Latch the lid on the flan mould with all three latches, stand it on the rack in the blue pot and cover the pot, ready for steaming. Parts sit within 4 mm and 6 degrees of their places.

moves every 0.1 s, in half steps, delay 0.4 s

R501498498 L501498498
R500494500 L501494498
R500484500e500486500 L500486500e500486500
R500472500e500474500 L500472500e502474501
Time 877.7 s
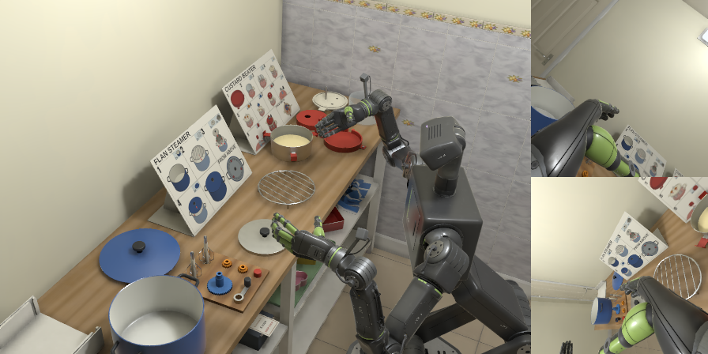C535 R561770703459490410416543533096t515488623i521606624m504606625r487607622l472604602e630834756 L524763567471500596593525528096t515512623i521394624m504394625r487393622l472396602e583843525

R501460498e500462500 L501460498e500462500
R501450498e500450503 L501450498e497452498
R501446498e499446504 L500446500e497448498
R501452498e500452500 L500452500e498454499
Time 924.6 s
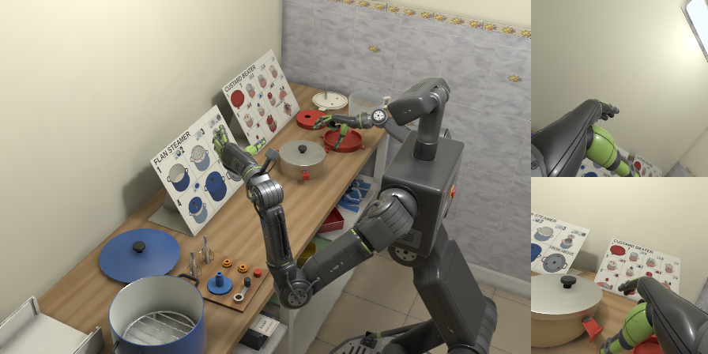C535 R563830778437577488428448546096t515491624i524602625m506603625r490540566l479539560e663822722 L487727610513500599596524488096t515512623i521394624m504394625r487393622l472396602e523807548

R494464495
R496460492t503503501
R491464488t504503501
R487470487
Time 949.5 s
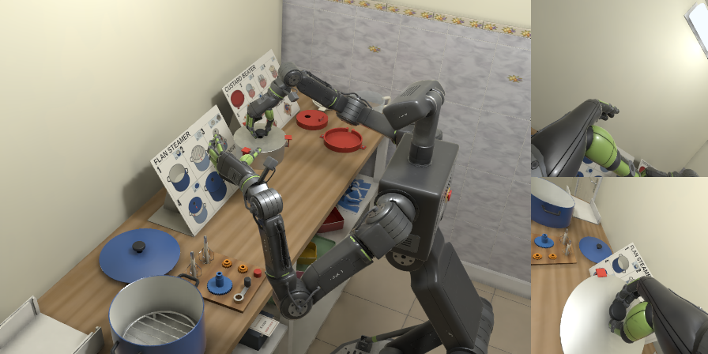C535 R499776697500600499403500475017t515528624i523563625m506556625r490543556l478542551e580772727 L484727599508500600597524492096t515512623i521394624m504394625r487393622l472396602e523807539

B500505506
B500505506
B501505506
Rt502521493m500492497 B501505506
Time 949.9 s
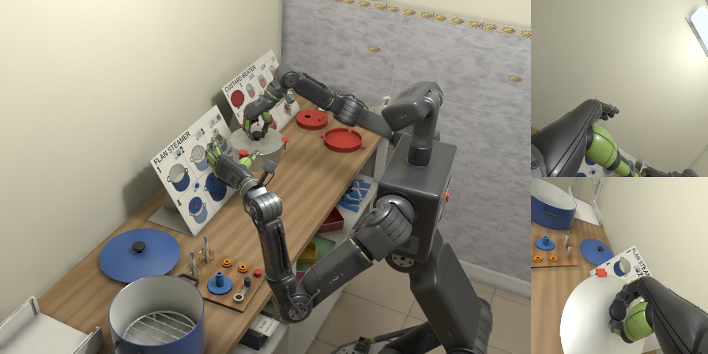C535 R497776694500600499404500473017t515528624i523563625m506556625r490543556l478542551e577772725 L483727596507500600597524493096t515512623i521394624m504394625r487393622l472396602e523807536

B501506506
B501506506
B501506506
B501505506
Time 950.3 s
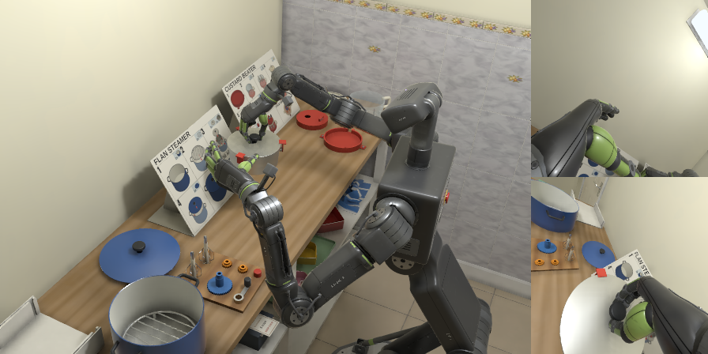C535 R494776690500600499404500472017t515528624i523563625m506556625r490543556l478542551e573772722 L482727591505500600597525495096t515512623i521394624m504394625r487393622l472396602e523807532

B501505506
B500505506
B500505506
B501505506
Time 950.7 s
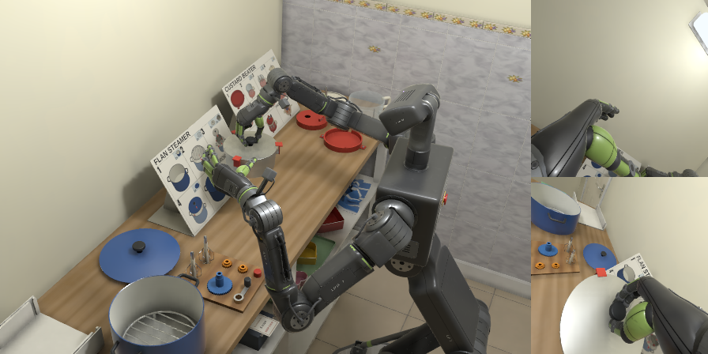C535 R491776685500600499405500470017t515528624i524563625m506556625r490543556l478542551e570772719 L481727586503500600597524497096t515512623i521394624m504394625r487393622l472396602e523807528

B501505506
B501505506
B501505505
B501505505
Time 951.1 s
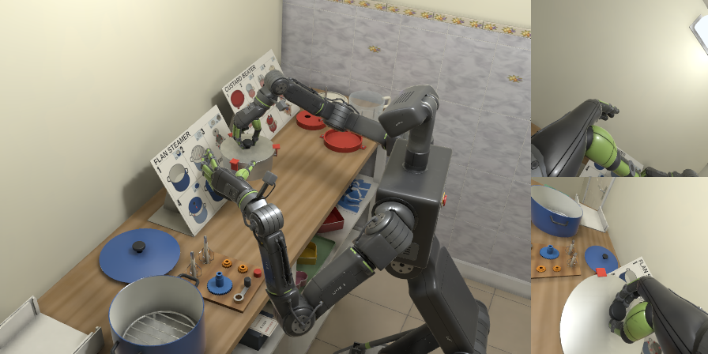C535 R489776682500600499405500468017t515528624i524563625m506556625r490543556l478542551e567772716 L481727583501500600597524499096t515512623i521394624m504394625r487393622l472396602e524807525

B500504505
B500504504
B500503504
B501503504
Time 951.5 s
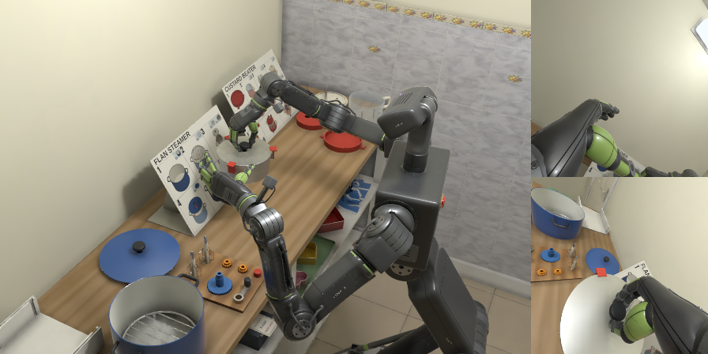C535 R486776677500600499406500467017t515528624i524563625m506556625r490543556l478542551e564772714 L480727578500500600597524500096t515512623i521394624m504394625r487393622l472396602e524807521

B501503504
B501503503
B500502502
B500502502
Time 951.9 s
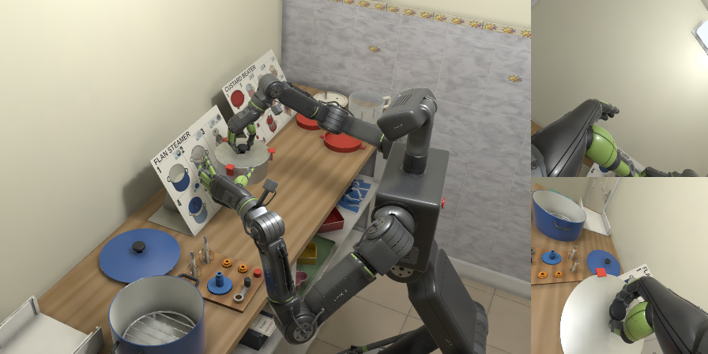C535 R485776674500600499406500465017t515528624i524563625m506556625r490543556l478542551e562772711 L480727575498500600597524502096t515512623i521394624m504394625r487393622l472396602e524807519

hold
B500501501
B500501501
hold
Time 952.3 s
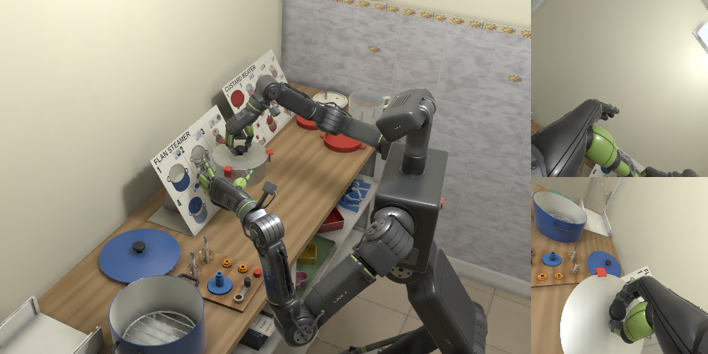C535 R483776672500600499407500465017t515528624i524563625m506556625r490543556l478542551e560772710 L479727573497500600597524502096t515512623i521394624m504394625r487393622l472396602e525807517

B500501501
B501503503
B501505506
B501506507
